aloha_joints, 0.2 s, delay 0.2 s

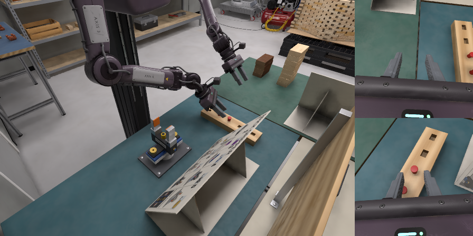R joints 13 19 -76 82 29 -37 -142, 446 26 882, 70 23 -68, 31 -95 0, 38. L joints -2 57 -50 105 11 -28 -126, 457 233 937, 71 -15 -68, -21 -98 0, 45. Torso joints 946. Base. Camera 620 -633 1455, -39 61 -68, 85 53 -2
[-0.042, 0.986, -0.867, 1.827, 0.185, -0.487, -2.202, 0.41, 0.231, 0.337, -1.318, 1.428, 0.507, -0.648, -2.480, 0.35, 0.946, 0.000, 0.000, 0.000]

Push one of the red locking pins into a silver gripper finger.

[-0.042, 0.986, -0.867, 1.828, 0.185, -0.488, -2.202, 0.41, 0.268, 0.255, -1.294, 1.256, 0.440, -0.577, -2.429, 0.35, 0.946, 0.000, 0.000, 0.000]
